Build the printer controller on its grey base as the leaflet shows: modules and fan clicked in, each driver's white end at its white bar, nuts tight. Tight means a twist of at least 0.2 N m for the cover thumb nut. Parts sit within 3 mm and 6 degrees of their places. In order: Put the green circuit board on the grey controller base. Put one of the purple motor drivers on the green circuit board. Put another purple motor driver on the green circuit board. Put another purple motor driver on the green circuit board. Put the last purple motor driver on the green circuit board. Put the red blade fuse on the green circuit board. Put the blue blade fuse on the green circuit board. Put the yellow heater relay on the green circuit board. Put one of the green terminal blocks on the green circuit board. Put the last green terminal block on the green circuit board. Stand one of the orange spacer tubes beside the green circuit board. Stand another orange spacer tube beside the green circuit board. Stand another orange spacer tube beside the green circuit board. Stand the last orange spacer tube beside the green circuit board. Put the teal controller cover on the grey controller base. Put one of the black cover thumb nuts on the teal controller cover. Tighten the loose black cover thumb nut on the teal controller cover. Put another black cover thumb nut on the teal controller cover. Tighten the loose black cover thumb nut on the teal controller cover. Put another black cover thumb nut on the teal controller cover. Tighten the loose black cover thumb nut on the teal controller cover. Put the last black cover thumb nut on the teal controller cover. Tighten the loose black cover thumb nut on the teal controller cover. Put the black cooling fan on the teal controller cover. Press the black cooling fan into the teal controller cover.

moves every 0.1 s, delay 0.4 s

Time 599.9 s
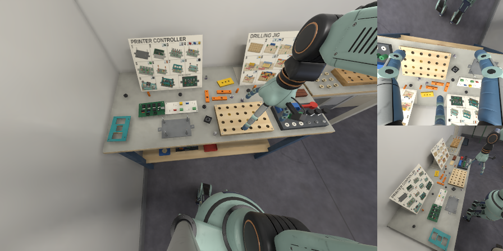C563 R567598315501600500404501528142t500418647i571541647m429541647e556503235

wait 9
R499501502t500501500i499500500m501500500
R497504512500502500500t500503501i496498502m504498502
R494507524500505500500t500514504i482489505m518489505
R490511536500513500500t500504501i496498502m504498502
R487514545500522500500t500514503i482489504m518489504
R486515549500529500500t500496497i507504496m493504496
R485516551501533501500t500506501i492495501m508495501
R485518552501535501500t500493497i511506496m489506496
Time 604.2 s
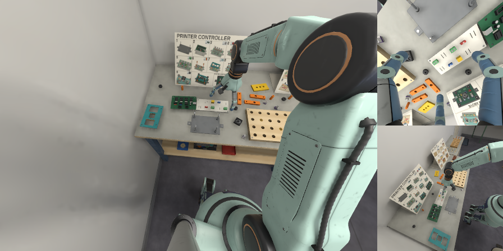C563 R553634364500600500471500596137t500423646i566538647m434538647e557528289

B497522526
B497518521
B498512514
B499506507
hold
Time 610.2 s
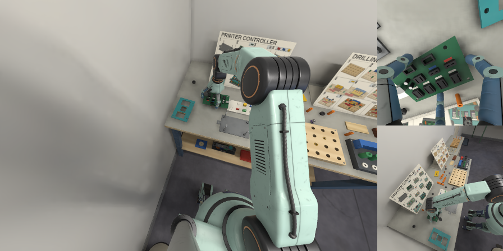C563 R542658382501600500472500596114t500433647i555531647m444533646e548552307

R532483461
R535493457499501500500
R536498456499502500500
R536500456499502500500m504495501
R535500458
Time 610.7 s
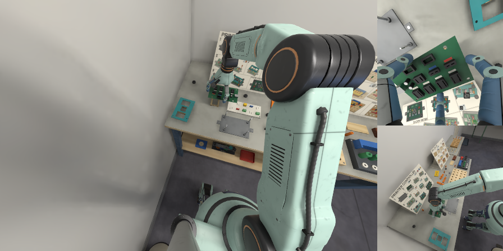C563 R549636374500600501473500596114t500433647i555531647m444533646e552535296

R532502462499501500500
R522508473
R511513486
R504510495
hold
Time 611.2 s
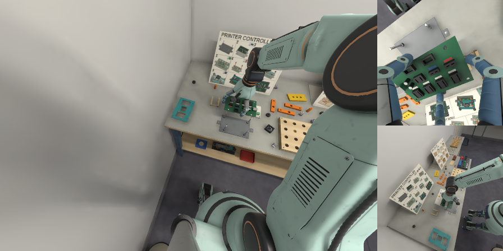C563 R567634350500600501475499597114t500433647i554531647m443532647e560521280

hold
hold
R491507495500500499500
R483514491499501499500
R482518490
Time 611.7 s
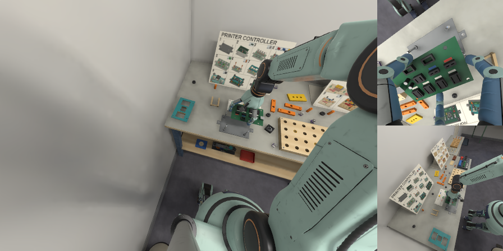C563 R574638342499600500475500597114t500433646i554531647m443532647e563519277

R486519492
R492517495
R498512498
R500506500m506497501
hold
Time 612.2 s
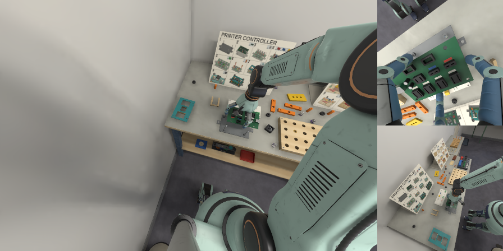C563 R568643339501600499476501597114t500433646i554531647m443532647e561520279

hold
hold
R499500500
R499500501500499500500
R499502501
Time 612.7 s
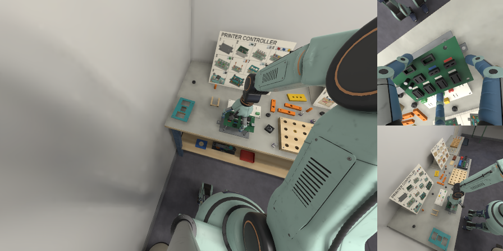C563 R566649338500600499476501597114t500433646i554531647m444533647e560522281

R500503500
R500503500
R500502500
R500502500
R500502500m504496501
R500502500
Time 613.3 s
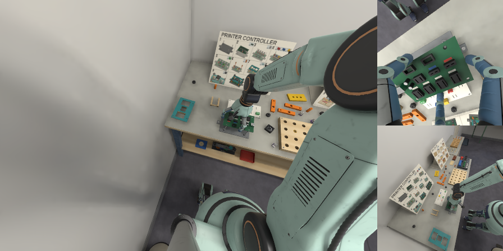C563 R566650338500600499475501597114t500433646i554531647m444533647e560522282

hold
hold
R500498500
R500495500
R501496500
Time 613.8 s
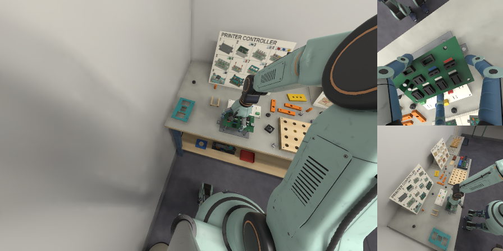C563 R566651338500600499475501597113t500433646i554531647m445532647e560523282

R501497500500501501500
hold
hold
Rt500504501i499499500m503495500
hold
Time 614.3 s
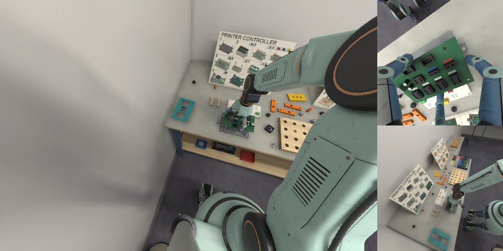C563 R566649338500600499476501597113t500433646i553531647m444532647e560522281

hold
R500501499
R500502499499500500500
R500503500
hold
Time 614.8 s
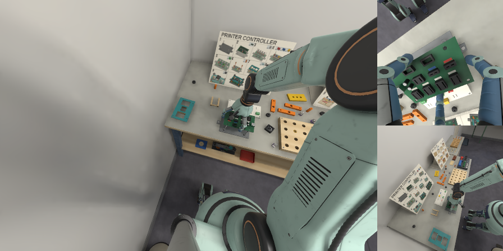C563 R566649338499600499476501597113t500433647i554531647m444532647e560522281

hold
R499500500
hold
R500501499
hold
hold
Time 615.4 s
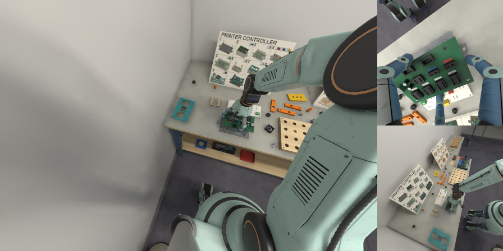C563 R566650338499600498476502597113t500433647i554531647m444532647e561523282

R501500500
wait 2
R500501501
hold
R500502500i499497500m504497500
R500503499
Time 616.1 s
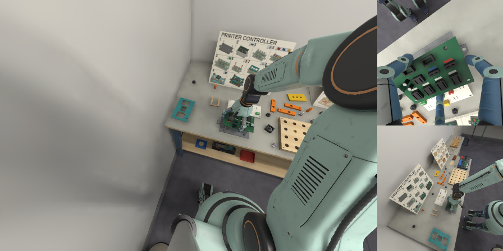C563 R566650338499600498476502597113t500433647i554531647m444532647e561523282

hold
hold
R500501500
Ri498500500m502496501
hold
hold
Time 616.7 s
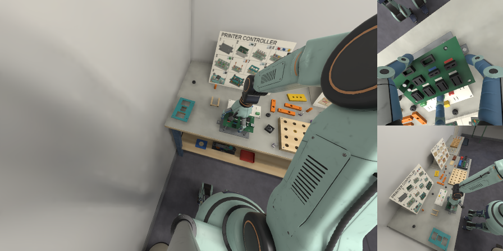C563 R566651338499600498476502597112t500434647i554530647m445532646e561523283

R500497500
R500495500
R501495500498499501500
R501497501497499502500
hold
hold
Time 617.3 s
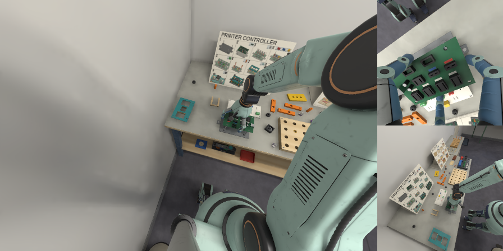C563 R566651338499600498476502597112t500434647i554530647m444532647e561523283

hold
R499501499499500499500
R499502499
R500502500
R501502501
R500501501
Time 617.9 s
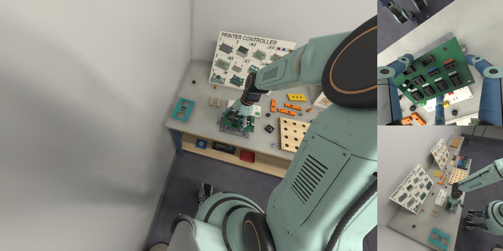C563 R566650338498600495475504597112t500434647i554530647m444531647e561523283

R498501500
R498500499
R500500498
R501500498
R502500499
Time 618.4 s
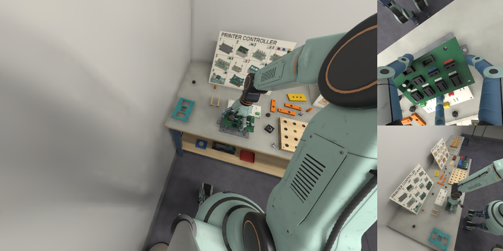C563 R566651338498600494475505597112t500434647i554530647m444531647e561524284

hold
R501501501
R500501502
hold
R500501500
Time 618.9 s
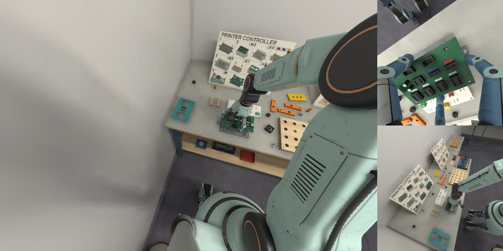C563 R566651338498600494475505597112t500434647i554530646m444532647e561524284

R500501499
R500502499
R500502500
hold
Rt500503500i497499501m504497501
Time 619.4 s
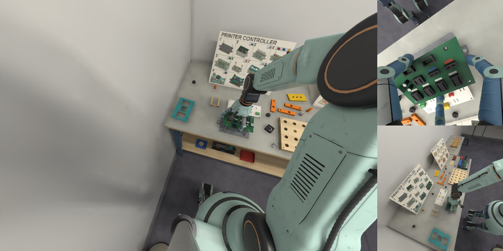C563 R566651338498600494475505597112t500434647i554531646m444531647e561524284

hold
hold
R500502500
R499504500
R499505500
R499504500
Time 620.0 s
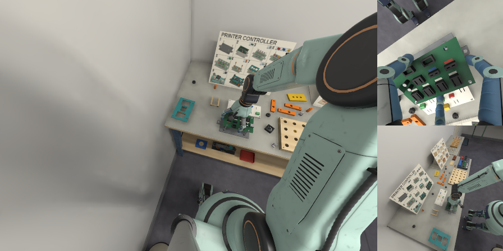C563 R566652338498600494475505597112t500434647i553531647m445532647e561524284

R500503499
hold
R501501499
R501501500
hold
